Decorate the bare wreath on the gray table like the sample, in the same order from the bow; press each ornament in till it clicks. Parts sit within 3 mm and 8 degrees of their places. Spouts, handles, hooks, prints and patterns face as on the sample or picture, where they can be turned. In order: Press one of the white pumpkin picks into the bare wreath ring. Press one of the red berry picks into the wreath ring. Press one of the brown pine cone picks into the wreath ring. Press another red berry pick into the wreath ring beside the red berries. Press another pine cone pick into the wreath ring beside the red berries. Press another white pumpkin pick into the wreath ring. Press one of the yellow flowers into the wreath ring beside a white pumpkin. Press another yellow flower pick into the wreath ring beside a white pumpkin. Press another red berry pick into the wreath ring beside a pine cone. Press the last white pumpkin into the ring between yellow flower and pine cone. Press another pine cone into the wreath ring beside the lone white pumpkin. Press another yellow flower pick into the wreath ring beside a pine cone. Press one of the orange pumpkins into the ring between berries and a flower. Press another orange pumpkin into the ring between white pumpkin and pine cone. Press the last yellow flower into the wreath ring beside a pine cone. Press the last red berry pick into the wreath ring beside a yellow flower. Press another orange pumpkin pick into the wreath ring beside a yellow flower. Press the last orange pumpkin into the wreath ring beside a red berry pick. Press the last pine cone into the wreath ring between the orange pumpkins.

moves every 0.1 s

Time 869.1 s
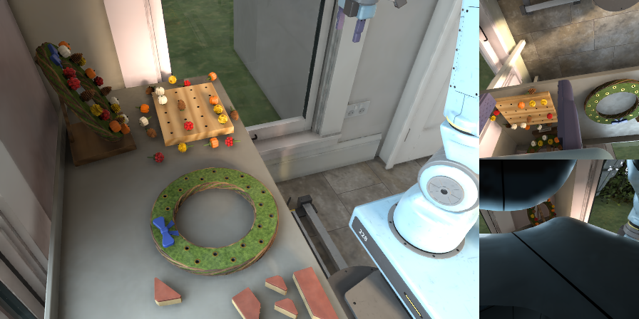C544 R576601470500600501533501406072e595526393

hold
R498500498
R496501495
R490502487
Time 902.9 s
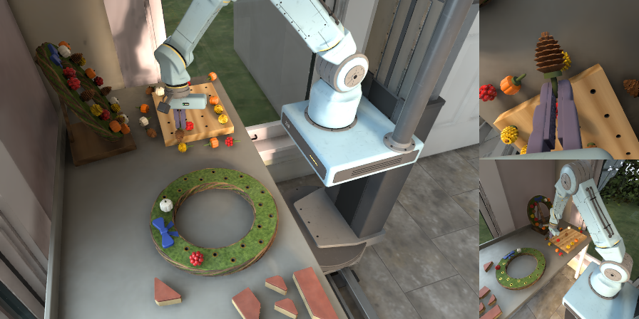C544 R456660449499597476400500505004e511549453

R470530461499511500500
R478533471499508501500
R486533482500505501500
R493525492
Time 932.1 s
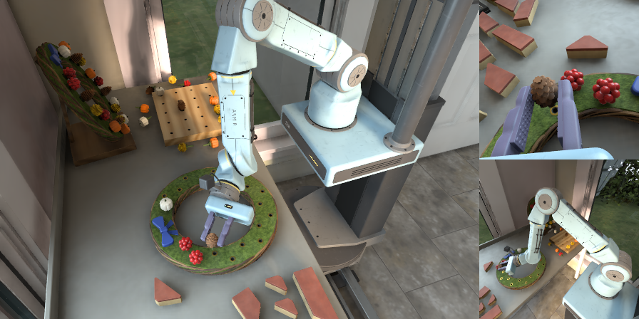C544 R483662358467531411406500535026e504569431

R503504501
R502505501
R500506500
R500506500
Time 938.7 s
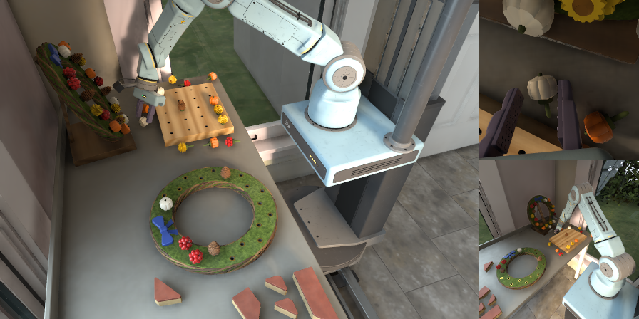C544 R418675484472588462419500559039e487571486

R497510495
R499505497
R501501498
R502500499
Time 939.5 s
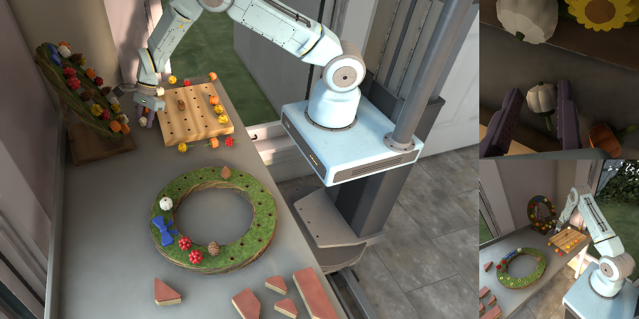C544 R418678483472588462419500559037e486573486

hold
hold
hold
hold
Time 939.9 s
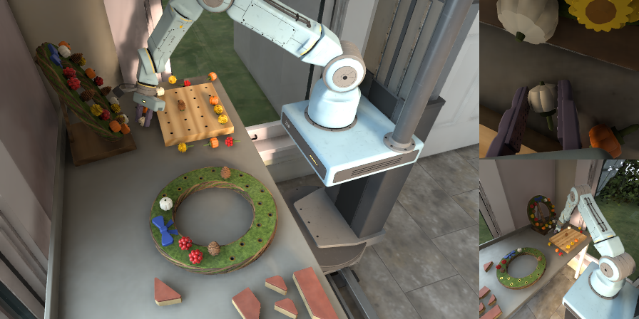C544 R418678483472588462419500559030e486573486

hold
hold
R500496500
R500491500
R501480497500499500500
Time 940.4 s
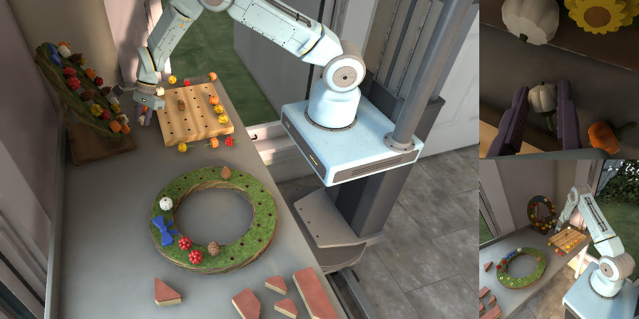C544 R418677483472588462419500559029e487572485

R504471491500497499500
R512474473500492499500
R519484454500486500500
R523493446500484500500
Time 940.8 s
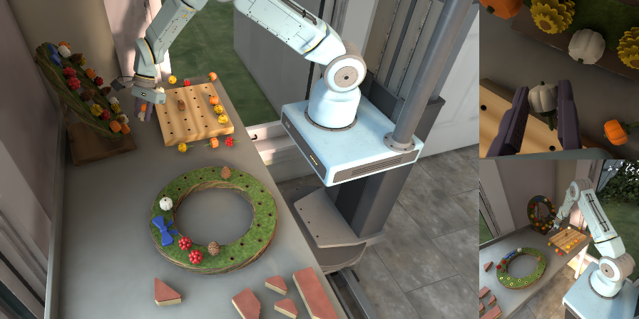C544 R422666471477588459413500549029e492564479

R524498445500484500500
R524504445500485500500
R523507445500486499500
R522511446500488499500
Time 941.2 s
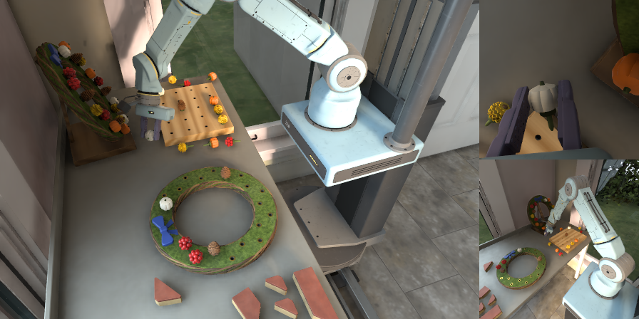C544 R433667447487588455404500528029e494561469

R521516450500490500500
R517520459500494500500
R513522471
R507518484500499500500
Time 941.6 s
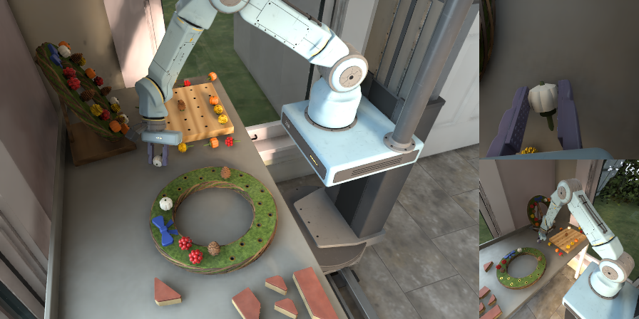C544 R439674430492589454402500518029e493565461

R502511494
hold
hold
R500501500
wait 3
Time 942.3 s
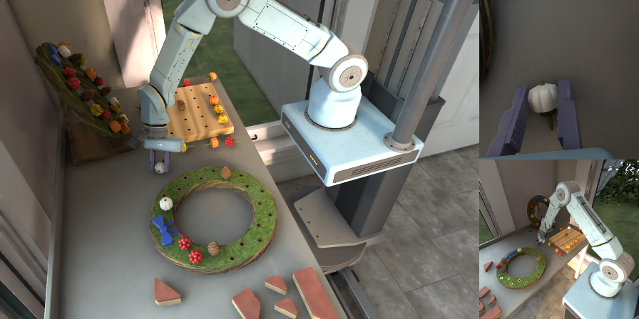C544 R441678427492588454402500518029e492567460

R500501500500500500510
R500500500500500500507
hold
hold
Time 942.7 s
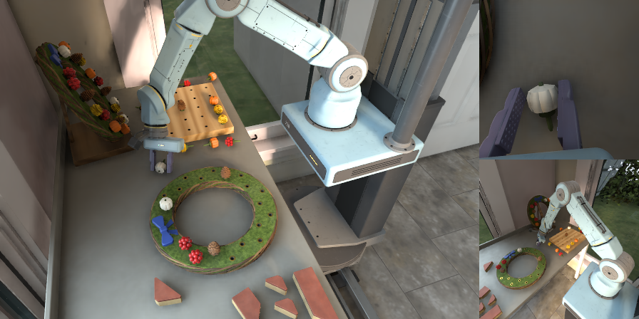C544 R441678427492588454402500518037e492567460

R499500500
R498500501
R498498501
R499495500
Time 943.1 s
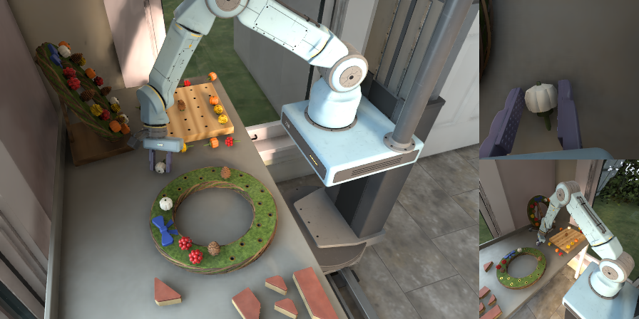C544 R440678428492588454402500518037e492567460

R500491499501500500503
R500486499507500498503
R499482498514501497500
R499485496521501496500
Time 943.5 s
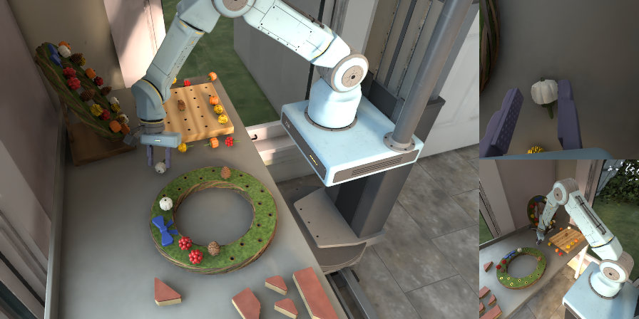C544 R440672427494593463402501518040e497563452

R499490497525500496500
R499494496527500495500
R499494497528501495500
R499496497529501496500
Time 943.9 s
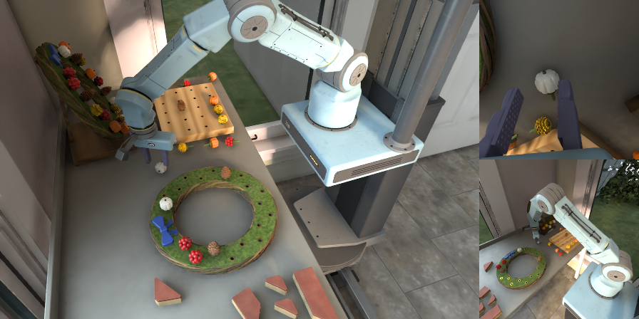C544 R439668426501600500402501519040e505569429

R499498498529501496500
R499500498528501495500
R499502498526501495500
R500505499519500497500
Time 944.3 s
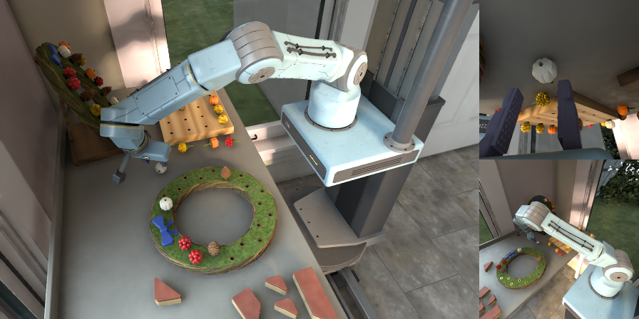C544 R439668425508591540402500520040e507584413

R501507501511500499500
R500505502
hold
hold
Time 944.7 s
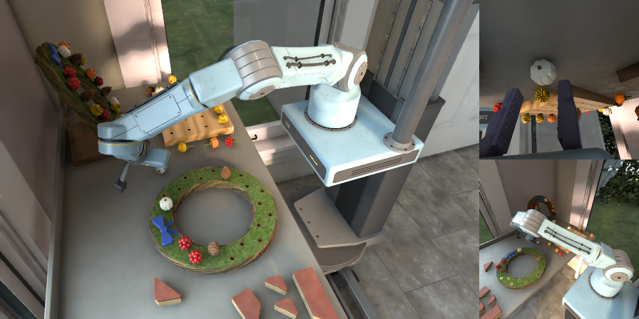C544 R439669425509587549402499520040e507589411

hold
R502508504500498499500
R504515507501496498500
R504517508501497499500
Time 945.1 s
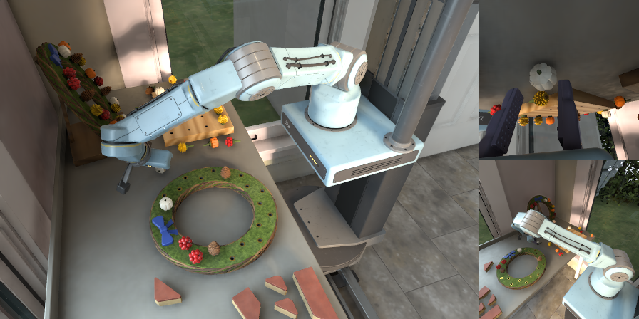C544 R439672426509587549402500518040e507590410

R502514507
R501512507
R501509505
R502505503
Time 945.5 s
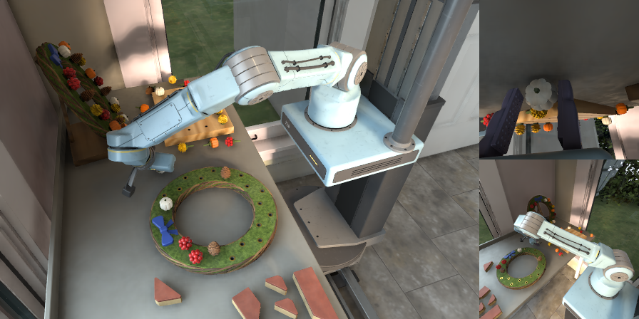C544 R440678429509586550401500516040e507592410

R502502501
hold
hold
R500499500500500500460
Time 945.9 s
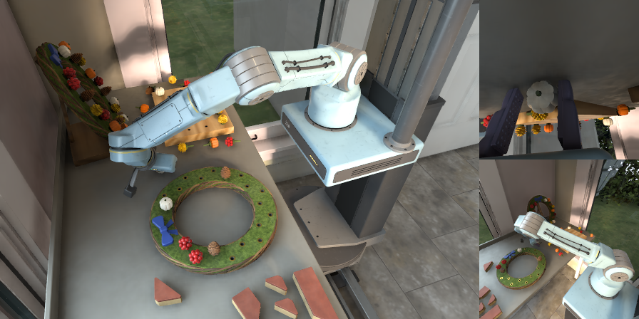C544 R441679430509586550401500516040e507592410

hold
hold
hold
hold
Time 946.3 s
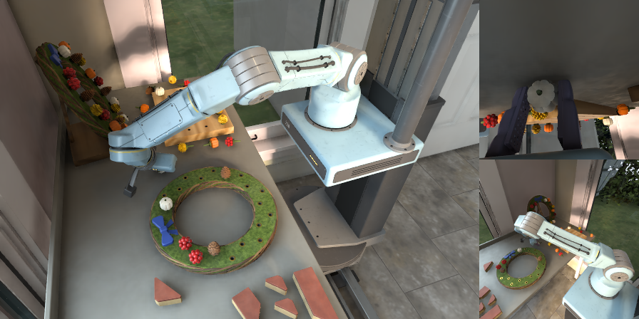C544 R441678430509586550401500516030e507592410

hold
hold
hold
R500496500
R501491500
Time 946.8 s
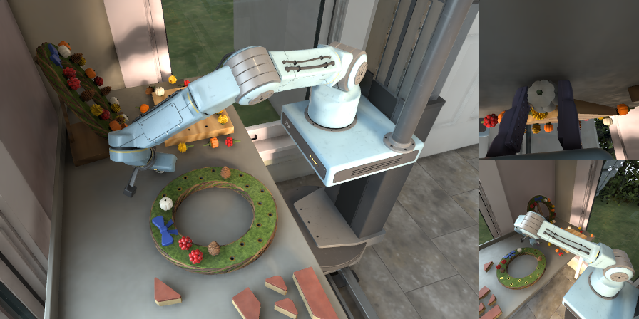C544 R441678430509586550401500516029e507592410

R503479499498499499500
R506468497496496497500
R518466492490491493500
R531472486484486488500
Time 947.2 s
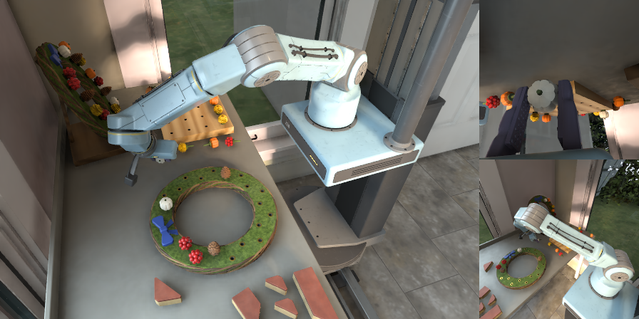C544 R445667428510589544401506509029e511580413

R538478484480483486500
R539483484479482485500
R539487484479482484500
R540489483479482484500
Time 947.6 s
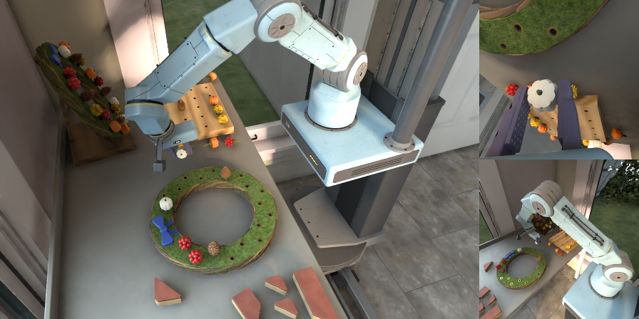C544 R459659422520596522404524482029e516561425

R540491483479482485500
R541491483478482484500
R541493484479482484500
R540494485479482484500
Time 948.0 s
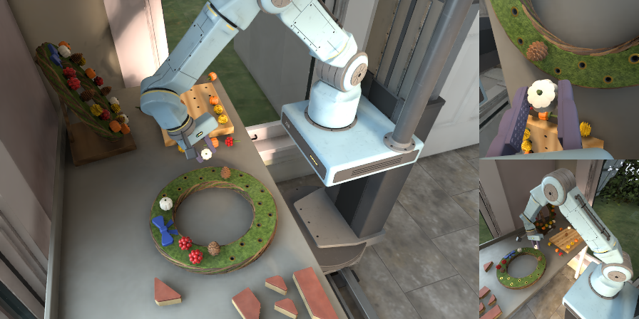C544 R479655414541591498423533445029e516553435

R541495485478482484500
R540497485478482484500
R541499485478482484500
R540500486479482485500
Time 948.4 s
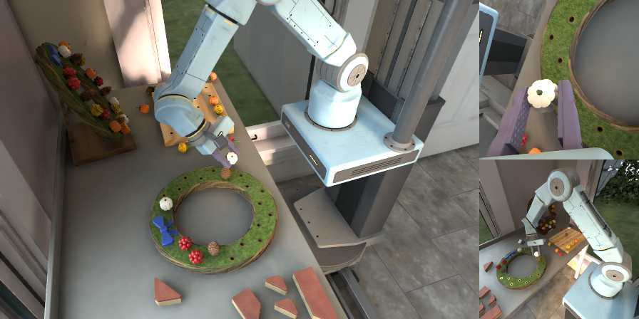C544 R497653407563576484449525417029e512553442

R540504486479482485500
R538508487480483485500
R533514489483485487500
R524518492487489490500
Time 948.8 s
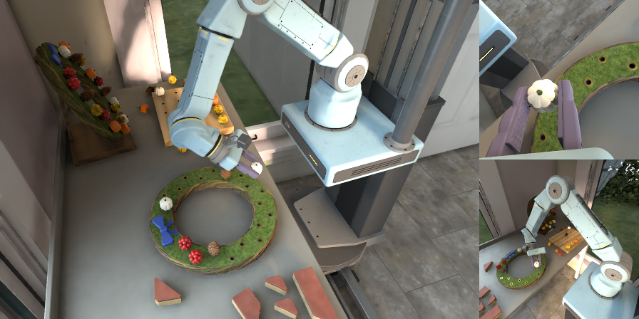C544 R513657401581556483476506403029e504560442

R514517496492493494500
R505512499
hold
R500502500
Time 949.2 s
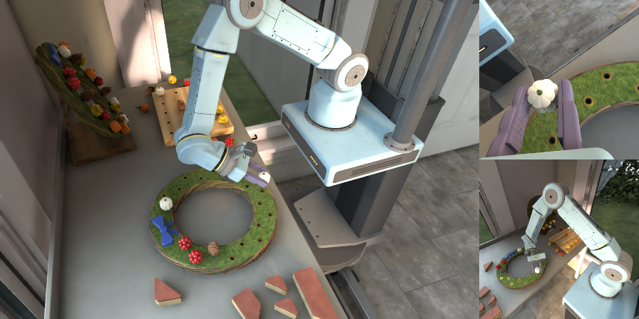C544 R517662400585550484482500402029e500566441

hold
hold
hold
R499502500
R498504500
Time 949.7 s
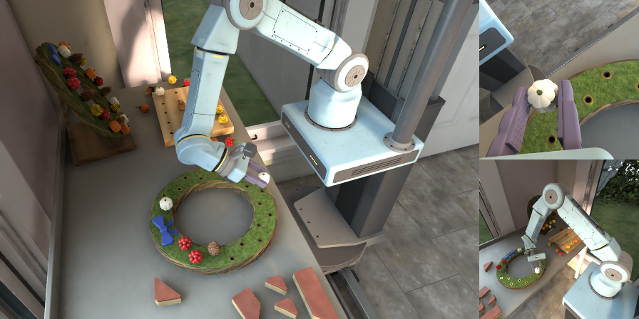C544 R517662400585551485482500402029e500566441

R499506500
R500506500
R500505499
R500505499
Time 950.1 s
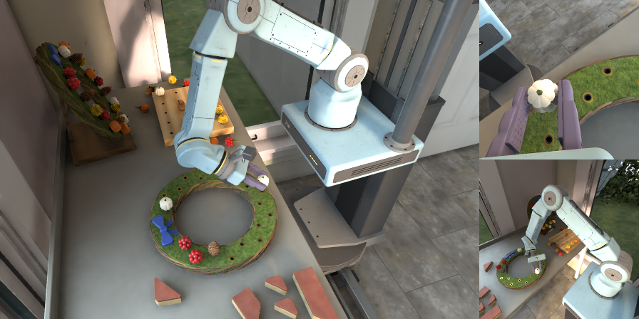C544 R517665400585551485482500402029e499568440

R500506500
R500506500
R499506500
R500506500
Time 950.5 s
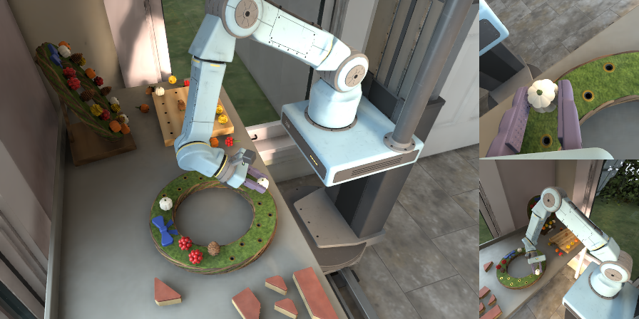C544 R517668400585551485482500402029e498570439

R500506500
R500505500
R500505500
R500506500
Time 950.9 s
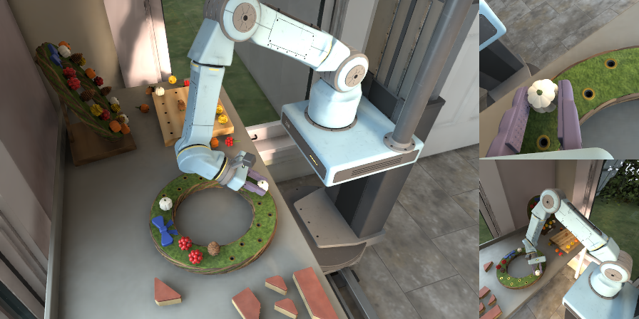C544 R517670400585551485482500402029e497572439

R500506500
R500507500
R500509500
R500500500500500500500
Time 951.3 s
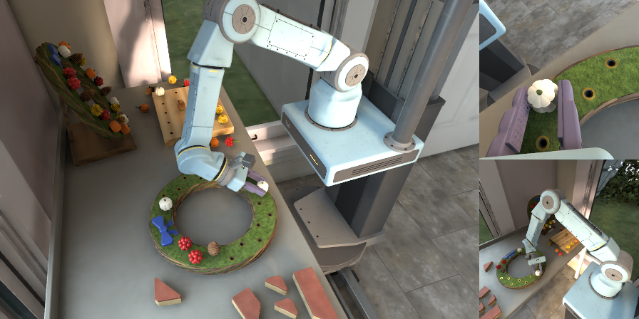C544 R517670400585550485482500402030e496573438

hold
hold
R500500500
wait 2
R500500500500500500510
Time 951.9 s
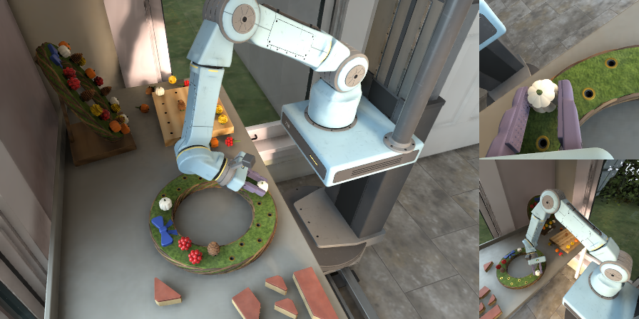C544 R516670400585550485482500402029e496573438

R500500500500500500507
hold
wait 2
R500500499
R500498498
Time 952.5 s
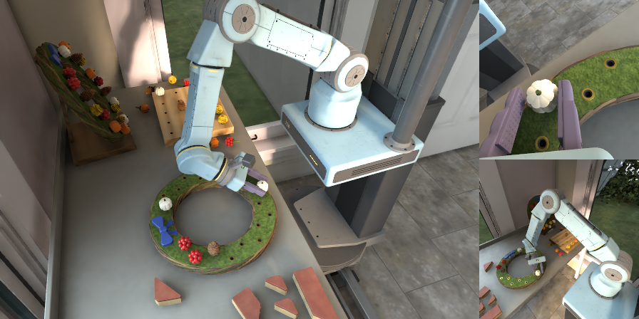C544 R516670400585550485482500402037e496573438

R500495498500500500503
R500490500
R498479504500499501500
R495470511500498502500
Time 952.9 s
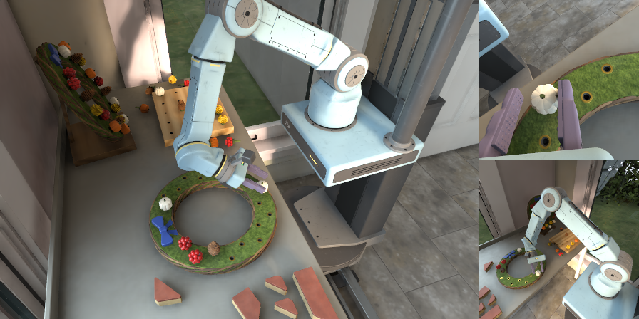C544 R516665400585551485483500402040e498569440

R487472528499495505500
R479481546499492508500
R475488554499491509500
R475492555499490510500
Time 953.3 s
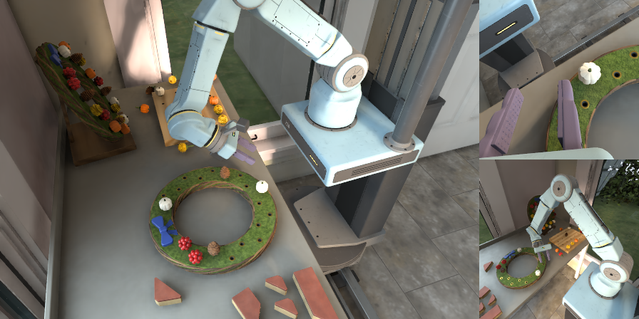C544 R510656414581558491491498400040e502558451

R474495557499490510500
R474496558499489510500
R473498558499489511500
R474500557500490511500
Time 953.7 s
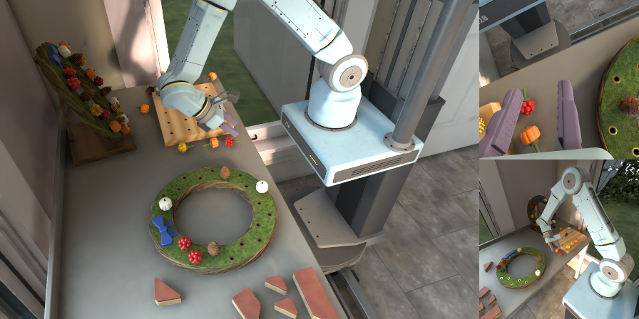C544 R497654442570571503509496400040e505551462

R474502557500490510500
R474504558499490510500
R474507558499490511500
R477510556499490510500
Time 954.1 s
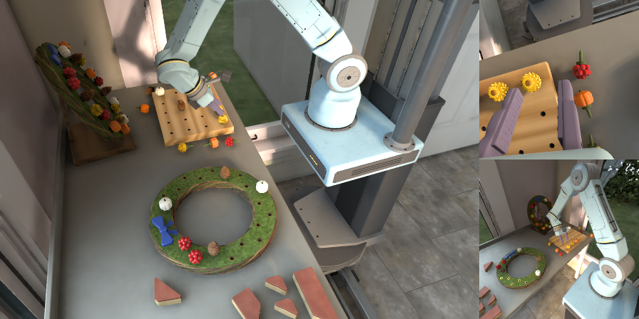C544 R486655467557581511523497403040e506549471

R481514547500491509500
R486516538500493507500
R493514522500496504500
R498511510
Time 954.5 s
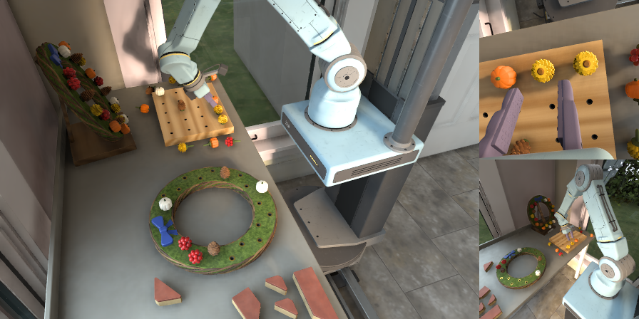C544 R481661483548586516533499406040e504550477

R500506503
hold
hold
R500500499
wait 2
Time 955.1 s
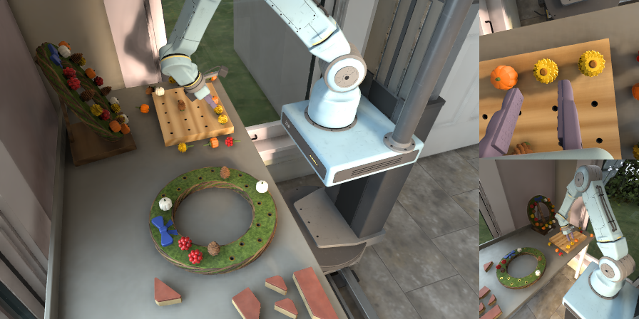C544 R481662484548586517533500406040e503551477

R505507501500500501500
R509515502
R510517503
R508515503
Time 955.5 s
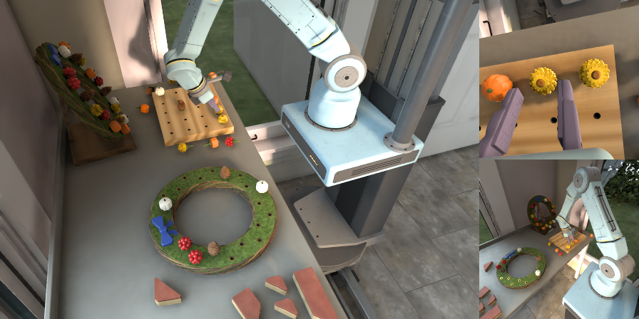C544 R483667485547587517534500406040e502553478

R506512502
R504509502
R502505502
R500501502
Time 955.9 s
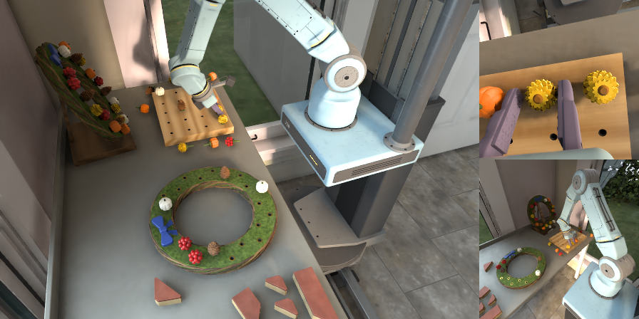C544 R486671486547587516533500406040e500554478

hold
R500500501500499500460
hold
hold
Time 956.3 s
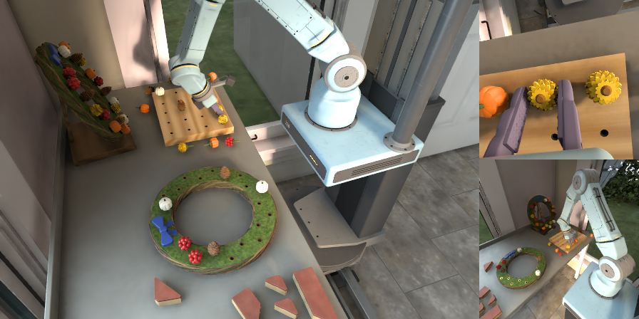C544 R485671486547587517534500406030e500554478

hold
hold
hold
hold
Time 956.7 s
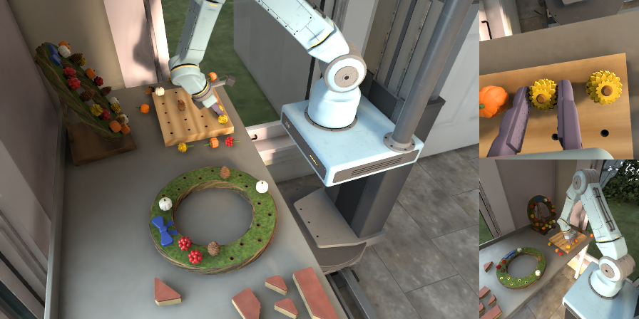C544 R485671486547587517534500406029e500554478

hold
R500496500
R500490500
R500477500
R501468496500501500500
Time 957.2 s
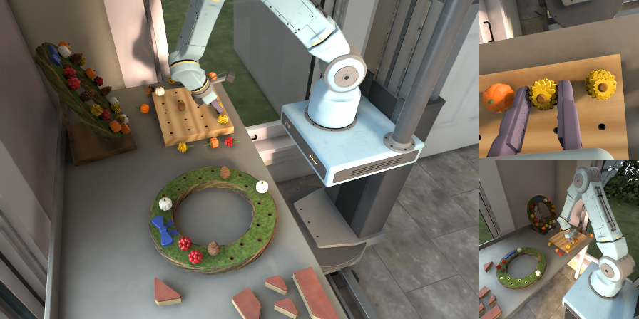C544 R485668486547587517534500406029e503551478

R506467479500503500500
R511472461500505500500
R514481448500506500500
R515489444500507499500
